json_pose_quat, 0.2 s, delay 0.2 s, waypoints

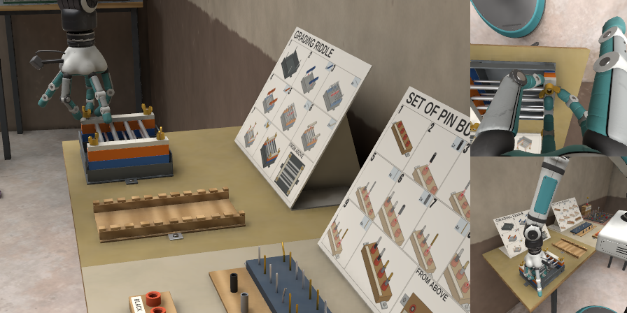R 391 302 98, 0 -1 -100, 86 51 0, 33, tips 0 -25 147, 108 -35 134, 14 20 147, -14 19 147, -102 -33 137. Base. Camera 90 -1390 578, 34 88 -33, 93 -36 -1
{"arm": {"position": [0.391, 0.302, 0.098], "rotation": [0.003, 0.494, 0.870, -0.002], "gripper": 0.033, "thumb": [0.000, -0.025, 0.147], "index": [0.108, -0.035, 0.134], "middle": [0.014, 0.020, 0.147], "ring": [-0.014, 0.019, 0.147], "little": [-0.102, -0.033, 0.137]}, "base": [0.000, 0.000, 0.000]}

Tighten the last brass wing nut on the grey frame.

{"arm": {"position": [0.394, 0.305, 0.103], "rotation": [0.003, 0.491, 0.871, -0.001], "gripper": 0.036, "thumb": [0.000, -0.026, 0.147], "index": [0.112, -0.036, 0.130], "middle": [0.015, 0.021, 0.147], "ring": [-0.015, 0.020, 0.147], "little": [-0.112, -0.037, 0.130]}, "base": [0.000, 0.000, -0.001]}
